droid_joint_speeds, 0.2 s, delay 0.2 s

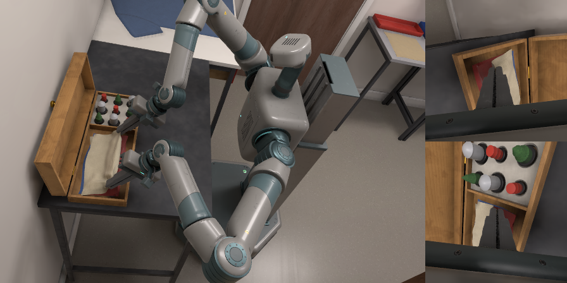R joints 136 -6 -125 110 -94 54 24, 596 94 54, 61 0 -80, -80 0 -61, 2. L joints 107 65 -95 131 -113 78 -21, 596 321 55, 61 0 -79, 79 0 61, 2. Torso joints 463. Base. Camera 510 915 1054, -19 -62 -76, -97 2 23

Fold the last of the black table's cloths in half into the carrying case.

[0.00, -0.01, 0.01, 0.03, -0.02, 0.01, 0.05, 0.99, -0.01, 0.01, 0.01, 0.02, -0.01, 0.01, 0.01, 0.99, 0.000, 0.000, 0.000, 0.00]
